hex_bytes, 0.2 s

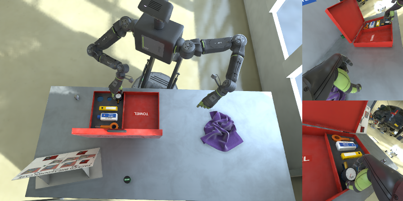R -215 1400 639, 8 98 -18, -72 -7 -69, 27, tips 15 18 124, 15 75 125, 7 45 63, -10 43 56, -22 42 51. L 363 1295 544, -18 98 12, 74 5 67, 44, tips 15 -6 124, 15 -87 125, 6 -44 74, -10 -40 66, -21 -40 59. Base. Camera 2278, 2 92 40, 100 -2 0

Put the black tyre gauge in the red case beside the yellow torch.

7F97F98098477A4806E05800800800800800800800800800800800800800800800800800800800800800890800800800800800800800800800800800800800800800800800800
